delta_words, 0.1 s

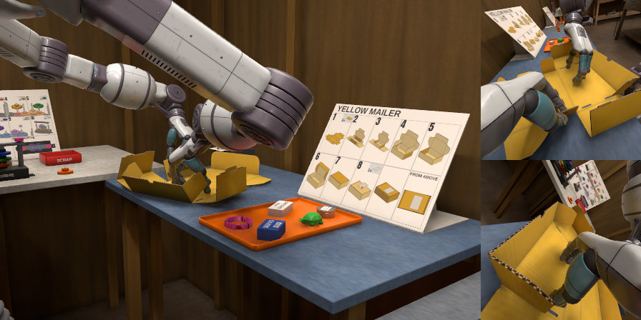R -145 338 1372, 19 92 34, -83 -3 55, 81, tips 20 6 153, 28 106 154, 6 107 154. L -220 309 1553, -26 94 -24, -81 -8 58, 1, tips 21 -45 153, 30 -65 155, 6 -68 155. Base. Camera 362, 0 19 98, 100 0 0

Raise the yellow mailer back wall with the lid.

R right 4 down 16 away 1 tipnear 1 tipright 1 close 2t502503500i501501501m500500500 L right 1 down 2 away 2 tipaway 0 close 1t504466485i499522489m501512494 B500500500
